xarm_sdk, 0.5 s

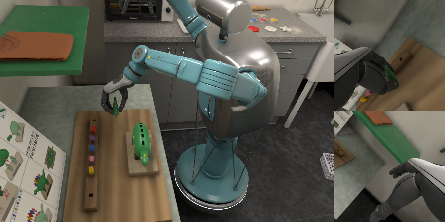R 460 -155 347, 0 0 -100, 100 0 0, 96, tips 15 -12 123, 21 106 124, 4 106 125. L 589 157 106, 1 18 -98, -100 10 1, 14, tips 16 -33 124, 22 -61 125, 4 -62 125. Base. Camera 643 907 720, -24 -73 -63, -97 25 8
right.set_servo_cartesian([460.4, -154.9, 347.5, -180.0, 0.0, 90.0])
right.set_gripper_position(850)
right.move_thumb(15.0, -12.0, 123.1)
right.move_index(21.2, 105.6, 124.3)
right.move_middle(4.0, 106.3, 125.3)
left.set_servo_cartesian([588.8, 157.2, 106.1, 179.6, 10.5, -95.7])
left.set_gripper_position(122)
left.move_thumb(15.6, -32.9, 123.9)
left.move_index(21.5, -61.2, 124.8)
left.move_middle(4.4, -62.2, 125.0)
base.move(0.0, 0.0, 0.0)

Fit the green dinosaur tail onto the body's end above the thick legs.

right.set_servo_cartesian([460.3, -155.0, 347.5, -180.0, 0.0, 90.0])
left.set_servo_cartesian([540.9, 174.4, 111.7, 178.5, 32.4, -96.5])
left.set_gripper_position(0)
left.move_thumb(16.7, -45.9, 119.9)
left.move_index(20.8, -53.2, 122.1)
left.move_middle(4.3, -57.3, 123.1)
base.move(-0.1, 0.0, 0.0)
